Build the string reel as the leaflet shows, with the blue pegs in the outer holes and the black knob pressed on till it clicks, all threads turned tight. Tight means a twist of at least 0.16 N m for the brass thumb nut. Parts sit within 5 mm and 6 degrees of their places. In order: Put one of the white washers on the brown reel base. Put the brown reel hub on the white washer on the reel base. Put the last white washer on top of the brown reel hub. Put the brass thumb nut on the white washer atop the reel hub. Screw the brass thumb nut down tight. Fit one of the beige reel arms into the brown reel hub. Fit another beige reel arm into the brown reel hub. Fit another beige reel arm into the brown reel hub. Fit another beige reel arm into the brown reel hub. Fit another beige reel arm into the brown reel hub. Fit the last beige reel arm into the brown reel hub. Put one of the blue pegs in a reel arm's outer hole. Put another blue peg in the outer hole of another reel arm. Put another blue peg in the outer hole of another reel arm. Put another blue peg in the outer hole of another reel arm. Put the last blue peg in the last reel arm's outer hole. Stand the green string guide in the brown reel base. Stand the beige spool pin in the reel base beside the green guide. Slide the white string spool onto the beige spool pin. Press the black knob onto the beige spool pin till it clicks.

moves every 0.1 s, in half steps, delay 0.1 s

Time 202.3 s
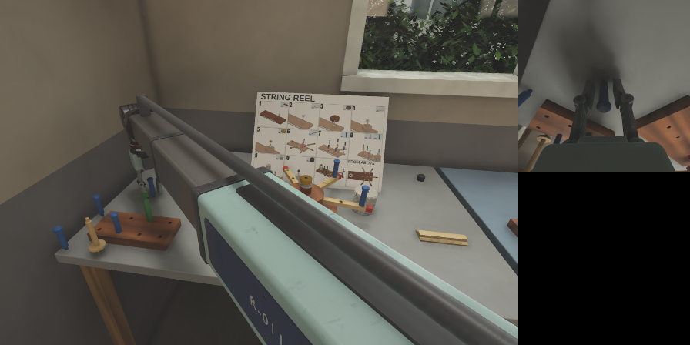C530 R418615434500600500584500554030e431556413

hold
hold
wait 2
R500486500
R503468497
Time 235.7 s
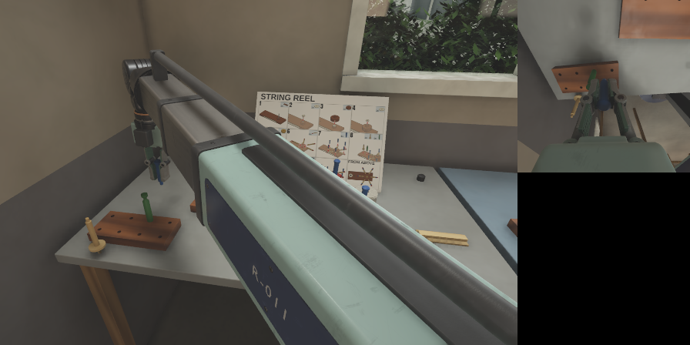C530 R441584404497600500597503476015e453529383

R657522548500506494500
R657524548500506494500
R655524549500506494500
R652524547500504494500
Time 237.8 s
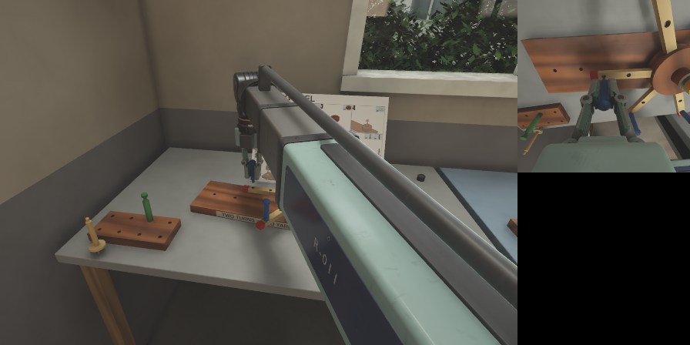C530 R494593421502600499596498471015e499537397

R500522497
R500520497
R500520500
R500520500
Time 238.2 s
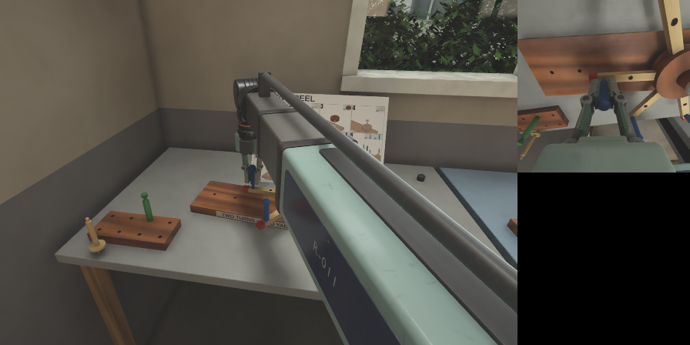C530 R494597420502600499596498471015e499541396

R500520500
R500516500
R500510500
hold
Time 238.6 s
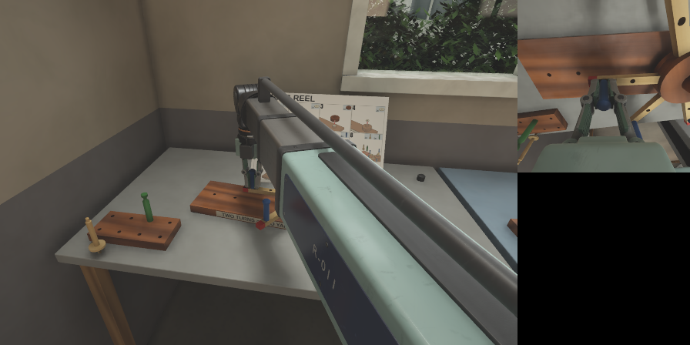C530 R494600420502600499596498471015e499543397

R500502500
hold
hold
R500500500500500500516
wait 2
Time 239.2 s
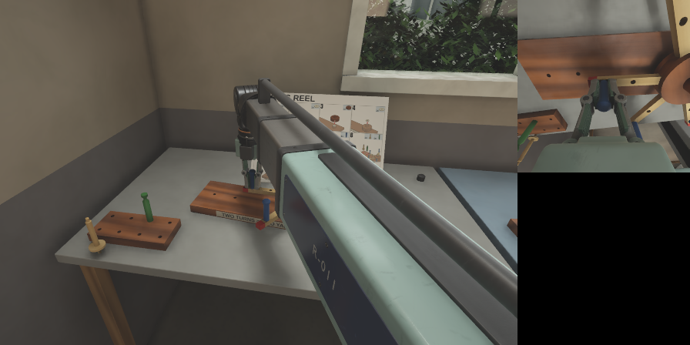C530 R494600420502600499596498471017e499543397

hold
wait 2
R500492500
R500476500
R500442500
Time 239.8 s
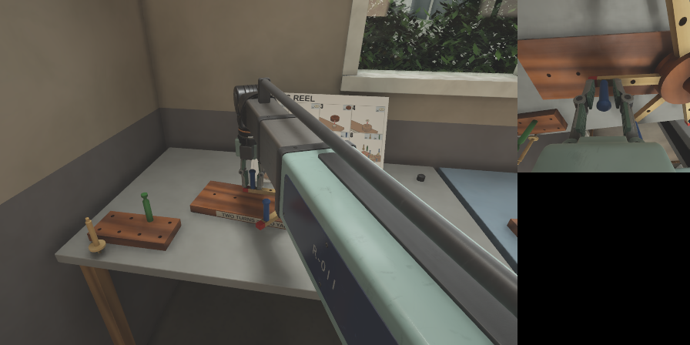C530 R494600420502600499596498471031e499543397

R500402500
R496378499
R488374495
R460398485500492500500
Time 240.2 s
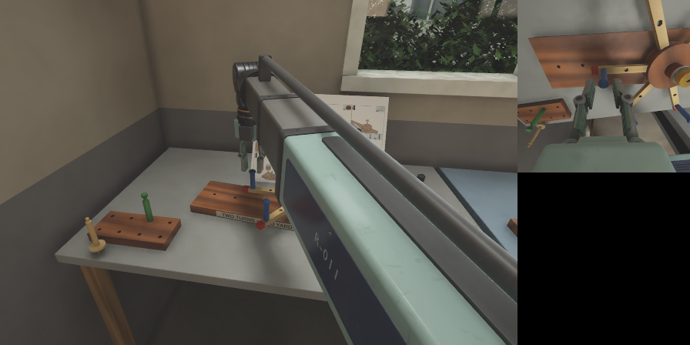C530 R494584420502600499596498471031e499532397

R418434471500478500500
R378472459499458501500
R350502450499438501500
R339522448499424501500
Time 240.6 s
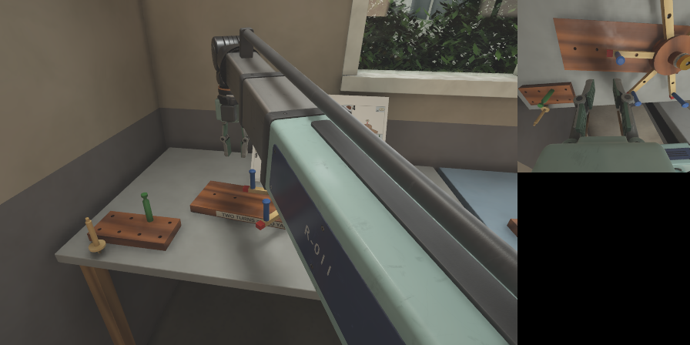C530 R481574416502600500599498484031e490521393

R336532445499418501500
R336538445500416503500
R336540445500416503500
R346538449500426503500
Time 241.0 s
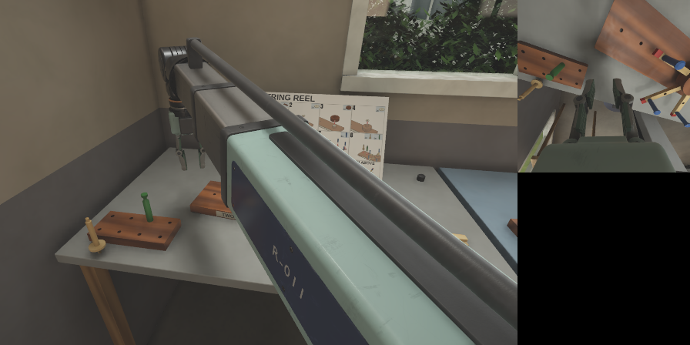C530 R451580406501600500594499535031e462526384

R361534454500444503500
R388528463499464501500
R418520471
R448514483499492501500
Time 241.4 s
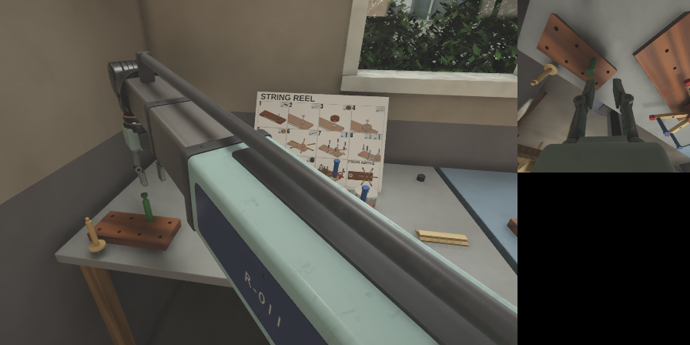C530 R432584400501600500582499557031e448529380

hold
hold
hold
hold
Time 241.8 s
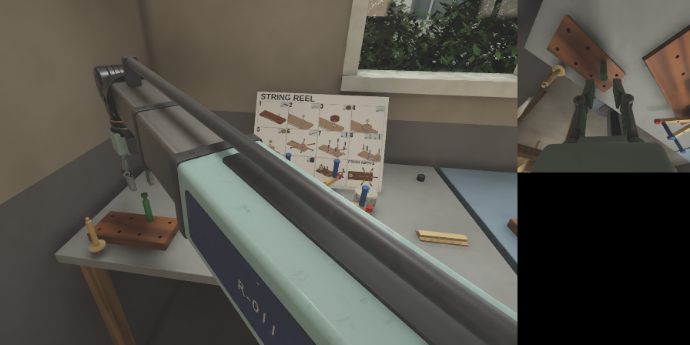C530 R428586398500600500581500559031e442531378

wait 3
R500510500
R500524500
R499548501
R499568501
